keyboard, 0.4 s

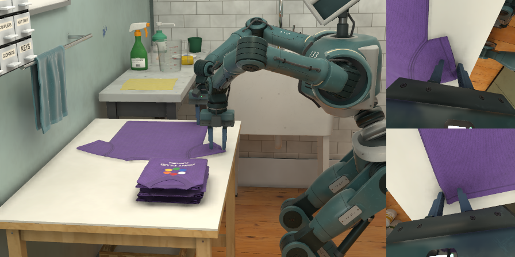R 27 632 2174, -2 100 0, -99 -2 14, 32. L 68 631 1884, 0 100 -1, 99 0 -14, 32. Base. Camera 1406, -1 29 96, 100 2 0

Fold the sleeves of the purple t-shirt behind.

R> x1 L> x1
